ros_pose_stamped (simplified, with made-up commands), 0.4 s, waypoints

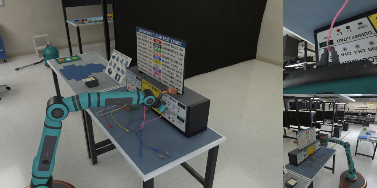R 907 -321 199, 69 -17 -71, 24 97 0, 11. Camera -125 -1305 1070, 56 69 -46, 77 -64 -2
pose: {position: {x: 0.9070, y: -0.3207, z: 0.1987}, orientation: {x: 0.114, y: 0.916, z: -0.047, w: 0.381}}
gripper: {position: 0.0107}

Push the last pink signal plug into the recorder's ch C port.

pose: {position: {x: 0.9563, y: -0.3313, z: 0.1887}, orientation: {x: 0.063, y: 0.920, z: -0.026, w: 0.385}}
gripper: {position: 0.0000}
